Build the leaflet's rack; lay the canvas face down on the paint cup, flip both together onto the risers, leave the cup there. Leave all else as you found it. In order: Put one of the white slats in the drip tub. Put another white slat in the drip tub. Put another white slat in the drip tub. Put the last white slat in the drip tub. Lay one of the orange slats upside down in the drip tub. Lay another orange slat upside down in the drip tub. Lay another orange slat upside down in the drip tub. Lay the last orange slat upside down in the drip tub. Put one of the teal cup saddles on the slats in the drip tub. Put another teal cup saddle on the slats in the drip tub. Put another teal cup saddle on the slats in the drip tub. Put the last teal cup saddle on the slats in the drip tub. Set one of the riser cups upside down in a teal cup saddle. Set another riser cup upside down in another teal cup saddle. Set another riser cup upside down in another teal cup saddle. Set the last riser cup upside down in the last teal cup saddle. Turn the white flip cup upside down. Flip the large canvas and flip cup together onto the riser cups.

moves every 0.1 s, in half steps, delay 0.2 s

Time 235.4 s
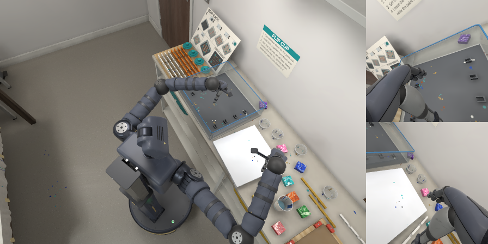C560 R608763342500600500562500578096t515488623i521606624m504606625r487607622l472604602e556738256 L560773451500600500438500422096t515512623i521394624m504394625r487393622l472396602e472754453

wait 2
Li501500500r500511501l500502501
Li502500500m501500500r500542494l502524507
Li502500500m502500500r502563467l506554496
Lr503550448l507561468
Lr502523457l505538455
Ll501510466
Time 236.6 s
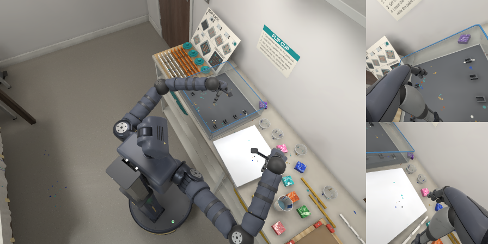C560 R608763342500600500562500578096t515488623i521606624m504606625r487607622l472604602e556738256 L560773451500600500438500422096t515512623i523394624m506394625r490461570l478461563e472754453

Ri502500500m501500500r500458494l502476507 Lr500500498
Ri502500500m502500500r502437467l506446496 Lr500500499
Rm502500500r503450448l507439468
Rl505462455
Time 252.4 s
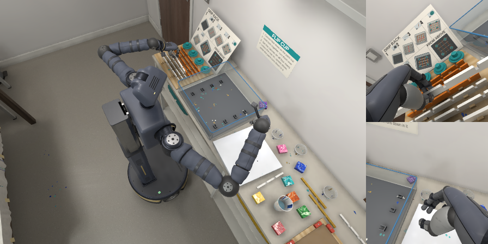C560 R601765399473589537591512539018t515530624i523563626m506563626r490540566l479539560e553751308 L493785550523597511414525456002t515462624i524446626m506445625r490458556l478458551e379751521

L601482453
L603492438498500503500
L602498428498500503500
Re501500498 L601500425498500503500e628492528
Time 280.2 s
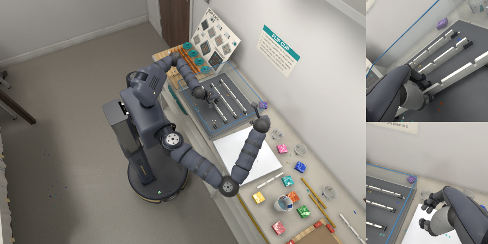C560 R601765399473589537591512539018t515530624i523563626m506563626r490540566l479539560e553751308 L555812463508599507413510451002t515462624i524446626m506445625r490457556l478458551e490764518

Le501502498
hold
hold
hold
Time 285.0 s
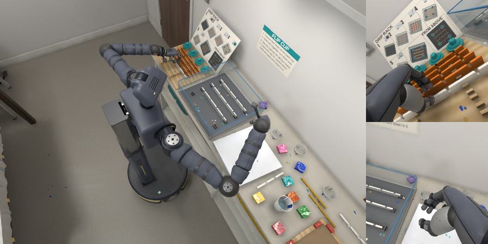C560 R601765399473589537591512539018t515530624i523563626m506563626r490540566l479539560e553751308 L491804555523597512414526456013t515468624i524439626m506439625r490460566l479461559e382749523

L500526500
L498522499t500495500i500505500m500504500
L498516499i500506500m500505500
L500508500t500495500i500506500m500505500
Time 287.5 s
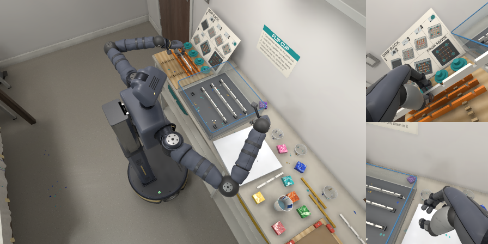C560 R601765399473589537591512539018t515530624i523563626m506563626r490540566l479539560e553751308 L501781548522597511414525456002t515462624i523445625m507445625r490457556l478458551e389750529

L554498383495500509500
L554500383495500509500
L553500385495500509500
Re501500498 L553500385497500510500e643472514
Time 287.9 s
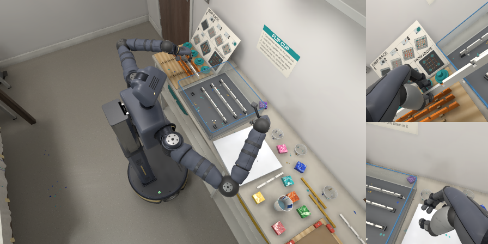C560 R601765399473589537591512539018t515530624i523563626m506563626r490540566l479539560e553751308 L513778525516598508412518455002t515462624i523445625m507445625r490457556l478458550e409752538

L554500383496500511500e649464501
L554498383494500510500e656476482
L553502380494500510500e652480468
L551502384495500509500
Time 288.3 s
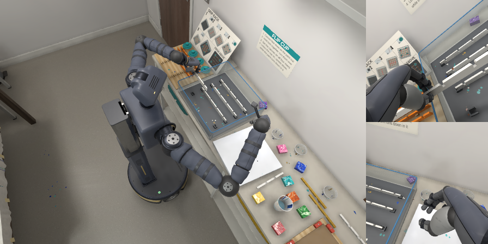C560 R601765399473589537591512539018t515530624i523563626m506563626r490540566l479539560e553752308 L525778500509599505412511455002t515462624i523445625m507445625r490457556l478458550e441748541

L543510390496500507500
L536522398497502505500
L521540410498502503500
L508556425i500505499
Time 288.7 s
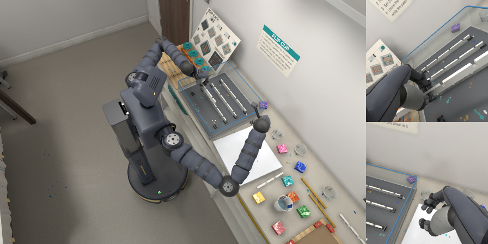C560 R601765399473589537591512539018t515530624i523563626m506563626r490540566l479539560e553752308 L536779474502600501411503454002t515462624i523445625m507445625r490457556l478458550e473745532

L498566445e543530467
L495570462e528530477
L496566479
L500558493499500502500
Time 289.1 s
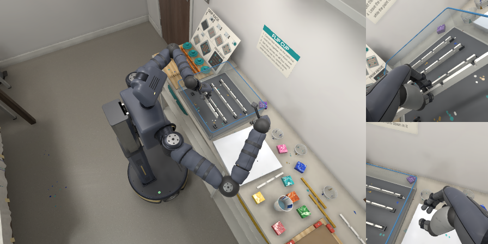C560 R601765399473589537591512539018t515530624i523563626m506563626r490540566l479539560e553752308 L539791457500600501411501454002t515462624i524445626m507445625r490457556l478458550e488750521

L501542498
L500526500
L498512499
hold
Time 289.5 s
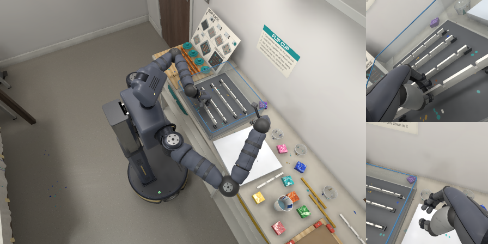C560 R601765399473589537591512539018t515530624i523563626m506563626r490540566l479539560e553752309 L538803454500600500411500454002t515462624i525446626m507445625r490457556l478458550e490757520

hold
hold
L499502502498498499500
L498506503498496499500
L499508502498496499500
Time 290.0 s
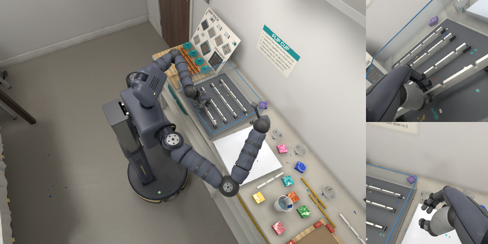C560 R601765399473589537591512539018t515530624i523563626m506563626r490540566l479539560e553752309 L538805454500600500411500454002t515462624i525446626m507445625r490457556l478458550e490758520

L499510502498496499500
L499512502
L500512500
L500514500
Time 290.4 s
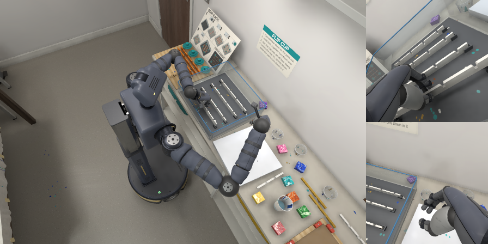C560 R601765399473589537591512539018t515530624i523563626m506563626r490540566l479539560e553752309 L538807455501600499412500452002t515462624i525446626m507445625r490457556l478458550e489759520

L498516499
L500516500
L500512500
L500506500
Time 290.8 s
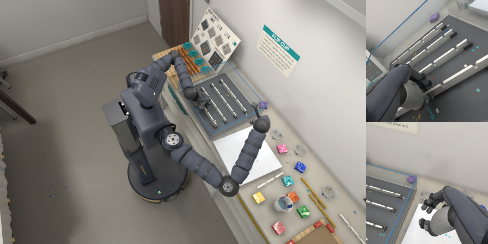C560 R601765399473589537591512539018t515530624i523563626m506563626r490540566l479539560e553752309 L538810454501600499412500452002t515462624i525446626m507445625r490457556l478458550e489761520

L500502500
hold
hold
Lt501494498i499502499m499502499
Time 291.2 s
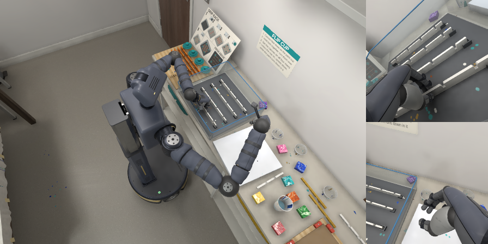C560 R601765399473589537591512539018t515530624i523563626m506563626r490540566l479539560e553752309 L538812454501600499412500452002t515462624i525446626m507445625r490457556l478458550e489763520

L500498500t500501500i500501500m500501500
L500496500t500502500i500498500m500498500
L499496502t500502500i500497500m500497500
L499492502t500503500i500496500m500496500
L498484503t500499500i500499500m501500500
L496472514t500502500i500496500m500498500r500502502l500501502e490474513
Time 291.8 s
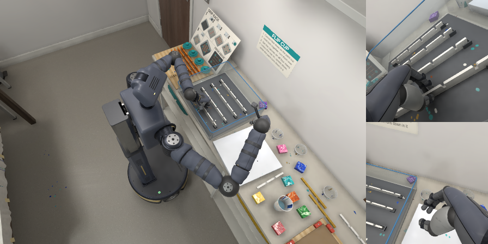C560 R601765399473589537591512539018t515530624i523563626m506563626r490540566l479539560e553752309 L538811455501600499412500452006t515465624i525444626m507443625r490457556l478458550e489762520

L495458532m500498500r500502504l500501503
L490444555
L484436572i499499500l501501505
L483432583r500501505l501500503
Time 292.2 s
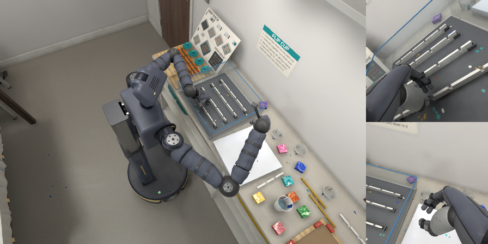C560 R601765399473589537591512539018t515530624i523563626m506563626r490540566l479539560e553752308 L538805458501600499413500452011t515466624i524440626m507441625r490459558l478459552e486758523

L482432587l500500503
L479436590501500498500r500500504l500500502
L475444592502500497500r500500502e401474536
L466460596505500491500r500500502l500500501e387486532
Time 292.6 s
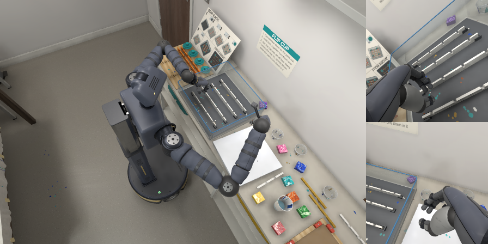C560 R601765399473589537591512539018t515530624i523563626m506563626r490540566l479539560e553752308 L534791476501600499412500452013t515467624i524439626m507440625r490460563l478460556e470750534

L457476598507502488500l500500501e375502525
L449490600509502485500e360512516
L445498602511502481500l501501501
L444504604511502481500l501501501
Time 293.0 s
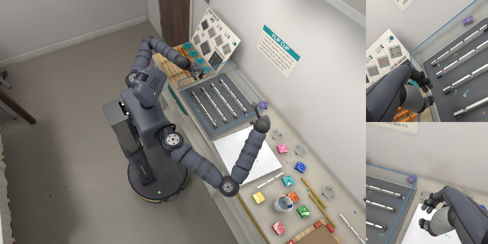C560 R601765399472589537591512539018t515530624i523563626m506563626r490540566l479539560e553752309 L527781497507600502412507452013t515467624i524439626m507439625r490460566l478460558e444748541

L445510602509502485500
L449520600506502490500
L453528598504500493500
L457538595
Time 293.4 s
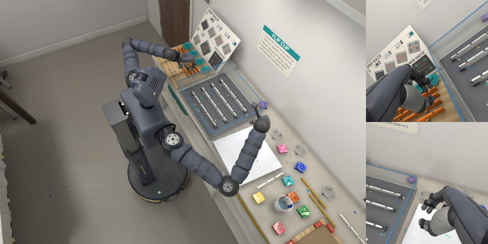C560 R601765399473589537591512539018t515530624i523563626m506563626r490540566l479539560e553752309 L515782520520597510413522455013t515467624i524439626m507439625r490460566l479461559e411751538

L460544593501500498500
L465546586
L469546575
L477546554
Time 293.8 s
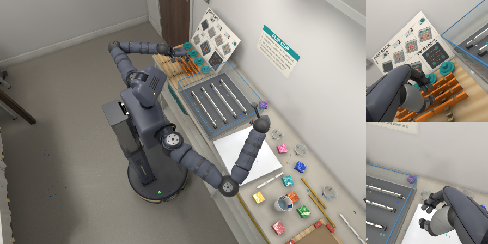C560 R601765399473589537591512539018t515530624i523563626m506563626r490540566l479539560e553752309 L505790541523597511414526456013t515467624i524439626m507439625r490460566l479461559e392751530

L486544531
L494534513
L498520503
L500510500
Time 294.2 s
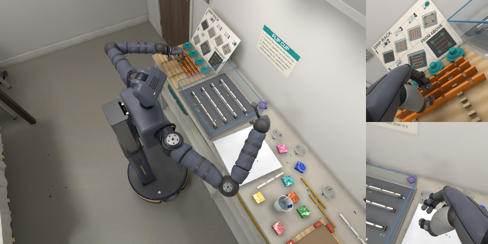C560 R601765399473589537591512539018t515530624i523563626m506563626r490540566l479539560e553752309 L500800553523597511414526456013t515467624i524439626m507439625r490460566l479461559e388750528

hold
hold
L501504498
L501512498
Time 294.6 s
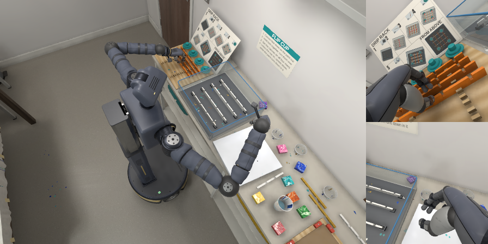C560 R601765399473589537591512539018t515530624i523563626m506563626r490540566l479539560e553752309 L500803554523597512414526456013t515467624i524439626m507439625r490460566l479461559e389750528

L499520497
L499526497
L501526498
L500522500t500496500i500505500m500504500
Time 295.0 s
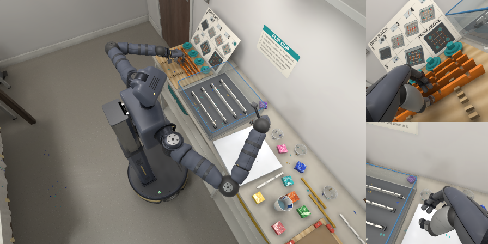C560 R601765399473589537591512539018t515530624i523563626m506563626r490540566l479539560e553752309 L500806554523597512414526456013t515467624i524439626m507439625r490460566l479461559e389750528

L500516500t500495500i500506500m500505500
L500508500t500495500i500506500m499505500
L500502500t500495500i500507500m499505500
Lt500499499i500503499m500501499
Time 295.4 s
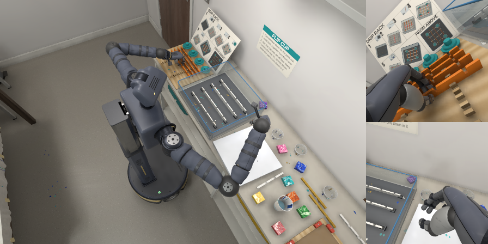C560 R601765399473589537591512539018t515530624i523563626m506563626r490540566l479539560e553752309 L500811553523597511414526456005t515464624i524443626m507443625r490460566l479461559e390751529

Lt501495498i499503498m500502498r500500499l500500499
Lt501490496i498504497m500504497r500500497l500500497
Lt501488496i499505498
Lr500500497l501500497
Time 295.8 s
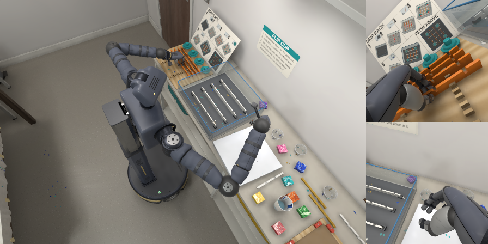C560 R601765399473589537591512539018t515530624i523563626m506563626r490540566l479539560e553752309 L500811553523597511414526456003t515463624i524445626m506445625r490460566l479461559e390751529

Lr500500497l501499498
Ll501499498
R499500502 Li498506498r500500497l500500498
R497498505503502502500 L500494500
R494496513507502504500 L500484500r500500497l500500498
